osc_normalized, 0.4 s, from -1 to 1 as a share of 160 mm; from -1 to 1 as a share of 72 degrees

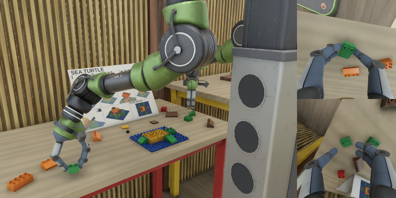R 592 -218 58, 0 0 -100, -79 61 0, 44, tips 0 -31 146, 12 30 147, -12 30 147. L 260 426 45, 0 0 -100, -27 96 0, 30, tips 0 23 146, 12 -19 148, -12 -30 147. Base. Camera -451 475 438, 88 -38 -27, -40 -92 -1

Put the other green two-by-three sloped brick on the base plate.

[0.000, 0.000, 0.000, 0.000, 0.000, 0.000, 0.30, 0.000, 0.000, 0.000, 0.000, 0.000, 0.000, 0.000, 0.000, 0.000, 0.320, -0.584, 0.063, 0.003, 0.003, 0.042, 0.76, 0.000, 0.000, 0.000, 0.000, 0.000, 0.000, 0.000, 0.000, 0.000, 0.000, 0.000, 0.000]
